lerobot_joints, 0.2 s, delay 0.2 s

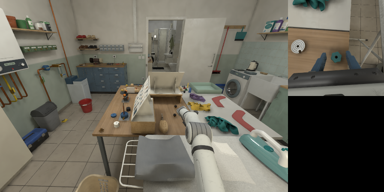R joints -7 67 47 -38 61 -90, 842 -21 45, 23 -51 -83, -91 -42 1, 54. Torso joints 457. Base. Camera 12 176 720, 86 25 -44, 28 -96 0
{"j1.pos": -7.2, "j2.pos": 67.2, "j3.pos": 46.9, "j4.pos": -37.6, "j5.pos": 60.7, "j6.pos": -90.2, "grip.pos": 49, "t1.pos": 457.4, "forward.pos": 0.0, "left.pos": 0.0, "turn_left.pos": 0.0}

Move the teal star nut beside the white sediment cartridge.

{"j1.pos": -7.2, "j2.pos": 68.5, "j3.pos": 46.9, "j4.pos": -38.0, "j5.pos": 59.6, "j6.pos": -89.3, "grip.pos": 49, "t1.pos": 457.4, "forward.pos": 0.2, "left.pos": 0.0, "turn_left.pos": 0.0}
